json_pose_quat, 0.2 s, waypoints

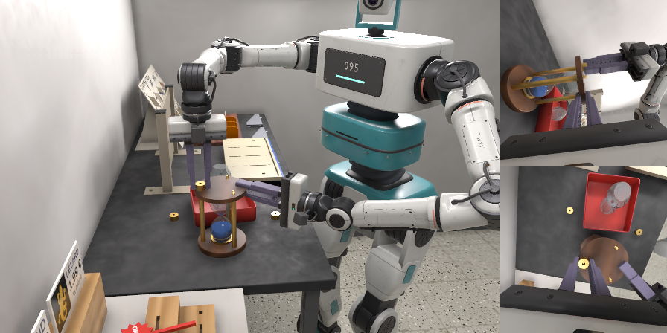R 567 -66 185, 0 0 -100, -91 42 0, 24. L 473 -26 162, 44 -90 0, 0 0 100, 10. Base. Camera 977 748 645, -51 -75 -42, -83 56 0
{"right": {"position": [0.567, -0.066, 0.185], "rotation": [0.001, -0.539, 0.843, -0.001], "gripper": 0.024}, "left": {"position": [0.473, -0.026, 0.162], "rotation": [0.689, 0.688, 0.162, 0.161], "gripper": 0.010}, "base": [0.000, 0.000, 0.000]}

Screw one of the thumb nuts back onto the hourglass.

{"right": {"position": [0.566, -0.065, 0.185], "rotation": [0.001, -0.522, 0.853, -0.001], "gripper": 0.035}, "left": {"position": [0.473, -0.026, 0.163], "rotation": [0.689, 0.688, 0.161, 0.161], "gripper": 0.001}}
